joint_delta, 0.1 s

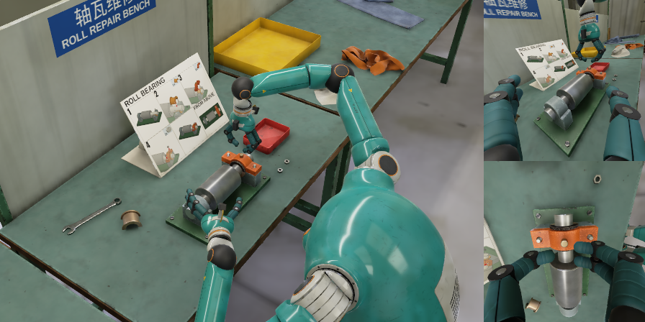R joints -35 134 65 92 -64 83 45, 498 -326 148, 0 0 -100, -98 20 0, 26, tips 0 -22 131, 12 21 132, -12 21 132. L joints 56 50 -29 138 37 -37 105, 458 -25 195, 50 -87 -7, -85 -47 -23, 126, tips 0 75 145, 12 -74 147, -12 -74 147. Torso joints 391. Base. Camera -19 957 1258, 28 -71 -65, -92 -39 2

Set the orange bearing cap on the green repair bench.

R500500500500500500500600t500435505i500566506m500566506 B500500500
